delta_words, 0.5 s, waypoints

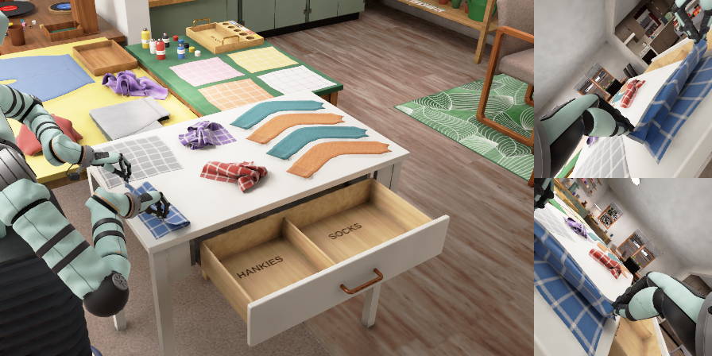R -267 942 1250, 31 90 30, 65 -43 63, 0, tips 11 36 105, 18 39 104, 4 41 106. L -401 942 1427, 41 90 15, -84 43 -33, 0, tips 9 -40 104, 18 -39 104, 6 -46 108. Base. Camera 1853, 1 55 84, 100 -2 0

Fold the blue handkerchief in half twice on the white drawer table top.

R right 27 up 23 away 17 tipnear 5 cw 4 tipleft 5 open 1t506532482i496480488m501488493 L right 29 up 24 away 19 tipnear 2 ccw 4 tipleft 7t508468482i497519489m498516492 B500500500
